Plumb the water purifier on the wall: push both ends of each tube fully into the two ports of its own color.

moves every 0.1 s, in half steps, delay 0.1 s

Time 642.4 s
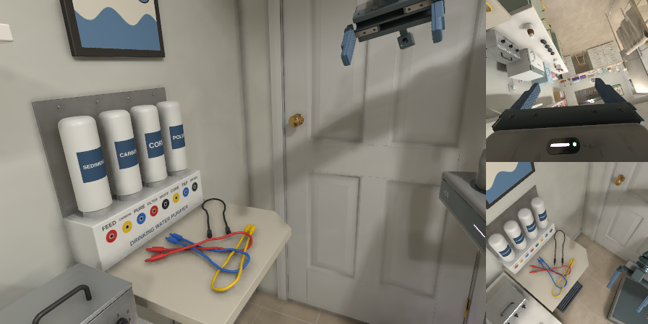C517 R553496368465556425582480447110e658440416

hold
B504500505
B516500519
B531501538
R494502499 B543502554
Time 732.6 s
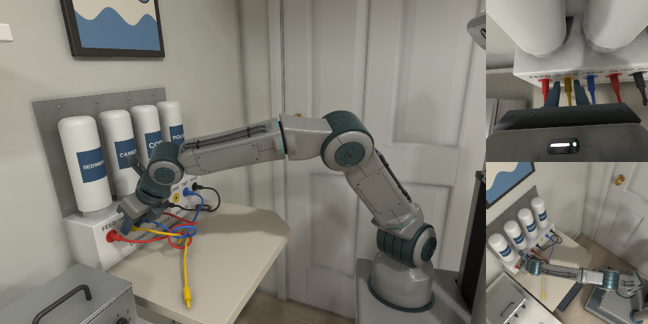C517 R425588412443577529545500589027e545535395

R532464482498474498500
R533474476498468498500
R533480476498464498500
R531488476499462496500
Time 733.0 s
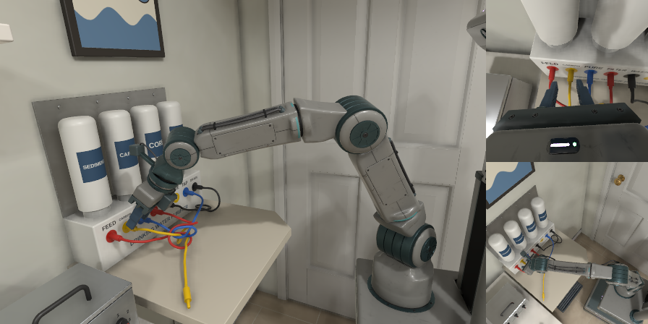C517 R432581407440578516525500597037e554528401

R527494477499462496500
R525498476501464496500
R527498477501464496500
R527500477499464496500
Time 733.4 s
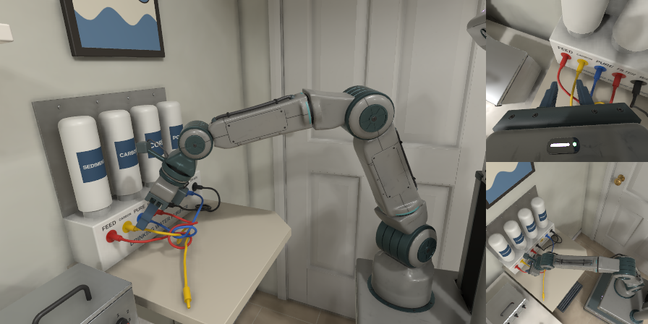C517 R438580402440580499497499600037e560523409

R527500479498464498500
R525502478500462498500
R527502479501462496500
R527502479501464496500
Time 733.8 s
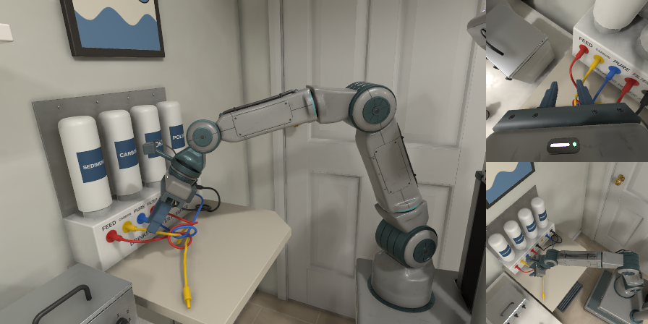C517 R444580397444581482469500595037e563521414

R529502479503464496500
R529504479503464496500
R527506479501464496500
R529506479500462498500
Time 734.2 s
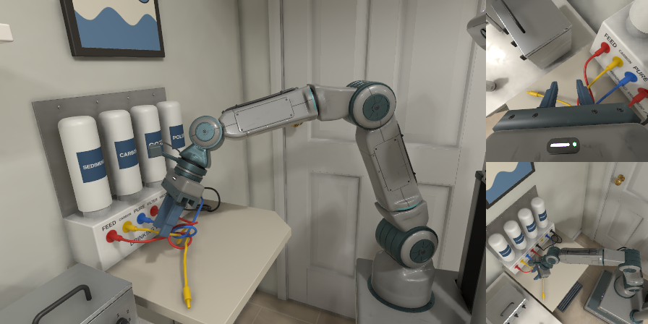C517 R450580393453583469444500583037e565521417

R529506479502462498500
R531508480503464496500
R531510480503464496500
R530512482502464498500
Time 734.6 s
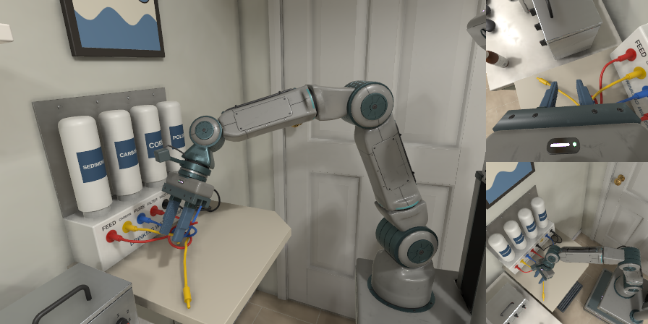C517 R457582388465584459423500564037e564521419

R529516479502464498500
R527520479503462496500
R525522478505462497500
R522524480504464499500
